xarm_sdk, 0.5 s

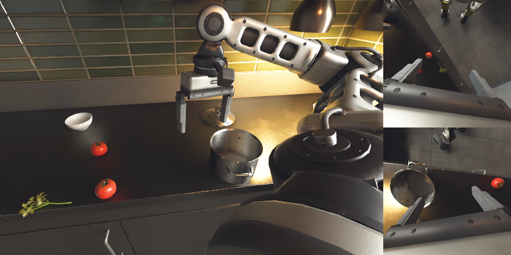R 285 -371 228, -1 9 -100, 42 90 8, 110. L 340 -33 454, 0 0 -100, 0 100 0, 110. Camera 93 -70 464, 49 -65 -58, -80 -61 0
right.set_servo_cartesian([284.9, -370.8, 227.7, 175.4, -2.8, 155.4])
right.set_gripper_position(850)
left.set_servo_cartesian([340.1, -32.5, 454.0, -179.9, 0.0, -179.9])
left.set_gripper_position(850)

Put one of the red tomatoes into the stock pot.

right.set_servo_cartesian([299.1, -315.8, 219.2, 178.9, 4.6, 158.8])
left.set_servo_cartesian([340.1, -32.5, 453.9, -179.9, 0.0, -179.9])
